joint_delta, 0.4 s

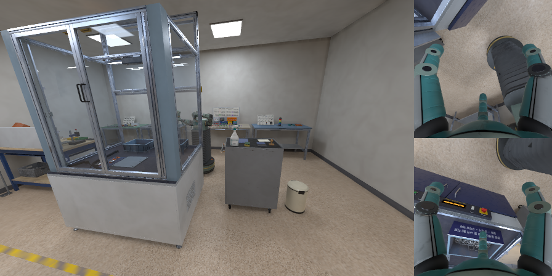R joints 124 47 -90 101 -116 140 95, 429 -257 284, 0 0 -100, 0 100 0, 142, tips 0 -82 147, 71 41 147, -71 41 147. L joints 120 25 -94 89 -106 123 -67, 481 105 258, 0 0 -100, 0 -100 0, 142, tips 0 82 147, 71 -41 147, -71 -41 147. Torso joints 262. Base. Camera 2630 1218 710, -89 -37 -26, -38 93 -3

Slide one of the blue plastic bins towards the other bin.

R501499502503501501504500 L501503501504500500501500 B532437543
